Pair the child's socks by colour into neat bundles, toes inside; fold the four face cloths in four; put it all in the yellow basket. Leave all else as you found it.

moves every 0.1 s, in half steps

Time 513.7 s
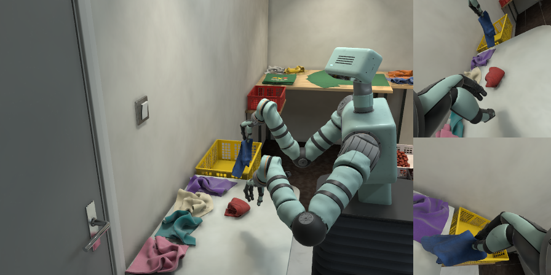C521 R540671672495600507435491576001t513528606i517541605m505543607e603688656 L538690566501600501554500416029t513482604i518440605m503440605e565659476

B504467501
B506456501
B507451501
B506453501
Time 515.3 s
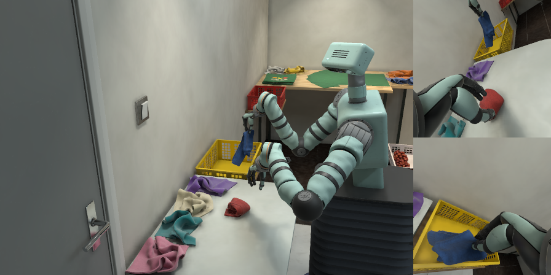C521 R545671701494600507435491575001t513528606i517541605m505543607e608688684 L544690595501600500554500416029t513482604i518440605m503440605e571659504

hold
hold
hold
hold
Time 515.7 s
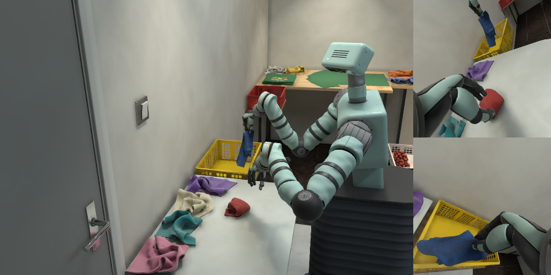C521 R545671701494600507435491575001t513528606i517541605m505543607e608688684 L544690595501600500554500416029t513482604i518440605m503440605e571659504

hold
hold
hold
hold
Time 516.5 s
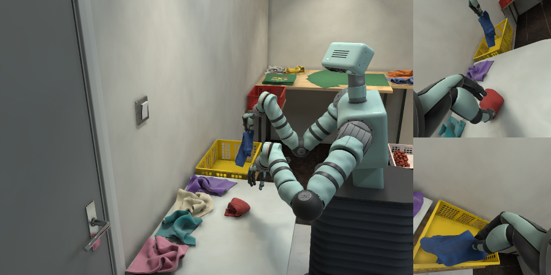C521 R545671701494600507435491575001t513528606i517541605m505543607e608688684 L544690595501600500554500416029t513482604i518440605m503440605e571659504

R492498521500504500500
R489498529500508500500
R483500534500510502500
R482504540500510502500
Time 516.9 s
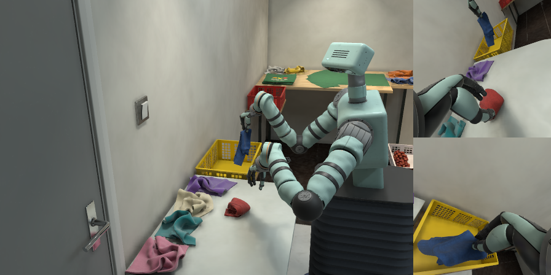C521 R542671707495600507439491579001t512528606i517541605m505543607e607685690 L544690595501600500554500416029t513482604i518440605m503440605e571659504

R483506544500510500500
R485506544500510500500
R488508541500512502500e507484544
R492510539500512502500
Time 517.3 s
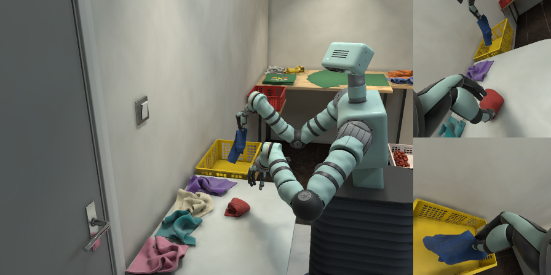C521 R538674717496600507446492584001t512528606i517541605m505543607e607682698 L544690595501600500554500416029t513482604i518440605m503440605e571659504

R496510539500510502500
R500510536500512502500
R506512534500512500500
R510514533498512500500i499485493
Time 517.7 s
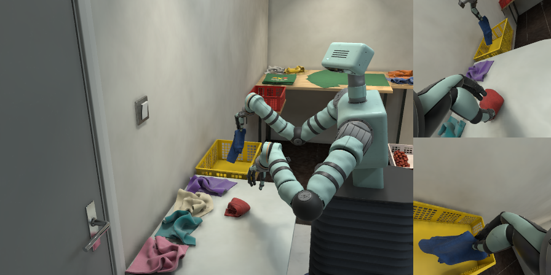C521 R537677725496600508454492588001t512528606i517541605m505543607e609681703 L544690595501600500554500416029t513482604i518440605m503440605e571659504

R512516533496514500500
R511518531498514500500
R511520531498514500500
R513524531498514498500e512498517
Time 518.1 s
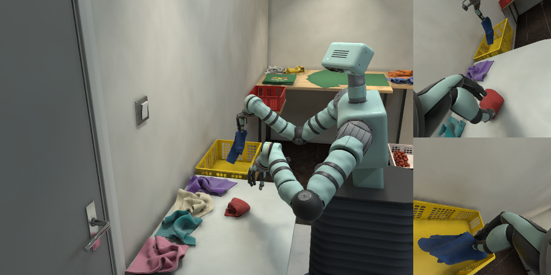C521 R539682732497600505464494593001t512528606i518541605m505543607e611681705 L544690595501600500554500416029t513482604i518440605m503440605e571659504

R513526529498514498500
R515528529496514500500
R515530531496514500500
R515532529498514498500
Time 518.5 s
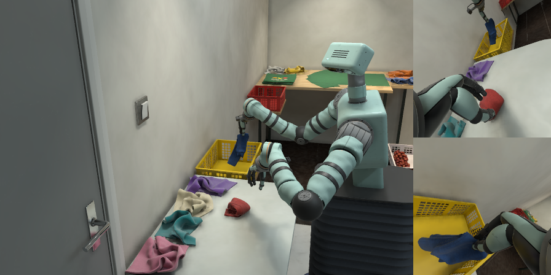C521 R542689739498600503474497597001t512528606i518541605m506543607e615682708 L544690595501600500554500416029t513482604i518440605m503440605e571659504

R515534527498514498500
R517532524496512500500
R516530520496510500500
R514522517498510500500
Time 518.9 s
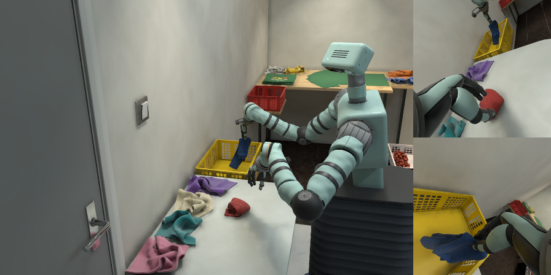C521 R545697744499600500483500599001t511528606i518541605m506543607e618683709 L544690595501600500554500416029t513482604i518440605m503440605e571659504

R509516513500508500500
R507508505
hold
R502496500
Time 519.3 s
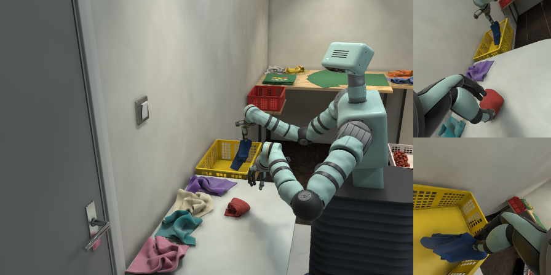C521 R547700746500600500487500599001t511528606i518541605m506543607e619683709 L544690595501600500554500416029t513482604i518440605m503440605e571659504

hold
hold
hold
hold
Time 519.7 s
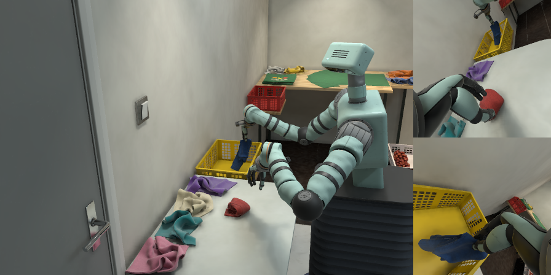C521 R546700746500600500487500599001t511528606i518541605m506543607e619683709 L544690595501600500554500416029t513482604i518440605m503440605e571659504

R502496498
hold
hold
hold
